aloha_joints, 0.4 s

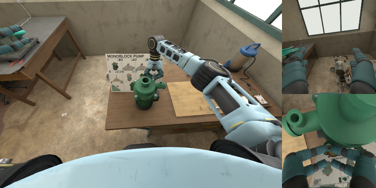R joints 76 13 -75 49 82 -103 -41, 538 -119 193, -30 1 -95, 22 97 -6, 8, tips 19 -12 110, 19 12 109, -19 12 109, -19 -12 109. L joints -7 47 47 137 -128 60 -83, 477 426 527, 100 4 -7, 3 -99 -14, 112, tips 19 66 131, 19 -66 131, -19 -66 131, -19 66 131. Torso joints 769. Base. Camera 123 -4 675, 53 -4 -84, -8 -100 0
[-0.125, 0.820, 0.822, 2.393, -2.230, 1.044, -1.456, 1.00, 0.019, 0.066, 0.131, 0.019, -0.066, 0.131, -0.019, -0.066, 0.131, -0.019, 0.066, 0.131, 1.318, 0.228, -1.308, 0.857, 1.437, -1.804, -0.716, 0.07, 0.019, -0.012, 0.110, 0.019, 0.012, 0.109, -0.019, 0.012, 0.109, -0.019, -0.012, 0.109, 0.769, 0.000, 0.000, 0.000]

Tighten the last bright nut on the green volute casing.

[-0.125, 0.820, 0.821, 2.392, -2.229, 1.043, -1.457, 1.00, 0.019, 0.066, 0.131, 0.019, -0.066, 0.131, -0.019, -0.066, 0.131, -0.019, 0.066, 0.131, 1.318, 0.229, -1.307, 0.860, 1.438, -1.805, -0.705, 0.00, 0.019, -0.011, 0.109, 0.019, 0.007, 0.109, -0.019, 0.007, 0.109, -0.019, -0.007, 0.109, 0.769, 0.000, 0.000, 0.000]
